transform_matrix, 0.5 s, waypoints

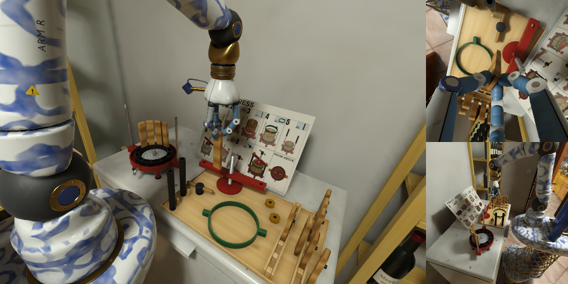R 433 -70 262, 1 -2 -100, 100 -10 1, 8, tips 0 -16 146, 8 5 144, -8 5 144. Base. Camera 9 -330 514, 72 48 -50, 58 -81 5
matrix: 0.098 0.995 0.012 0.433 0.995 -0.098 -0.020 -0.070 -0.019 0.014 -1.000 0.262; gripper: 0.008; thumb: 0.000 -0.016 0.146; index: 0.008 0.005 0.144; middle: -0.008 0.005 0.144
base: 0.000 0.000 0.000

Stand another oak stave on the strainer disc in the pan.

matrix: -0.706 0.708 0.016 0.419 0.707 0.707 -0.028 0.079 -0.031 -0.008 -0.999 0.299; gripper: 0.000; thumb: 0.000 0.001 0.137; index: 0.004 -0.007 0.139; middle: -0.004 -0.007 0.139
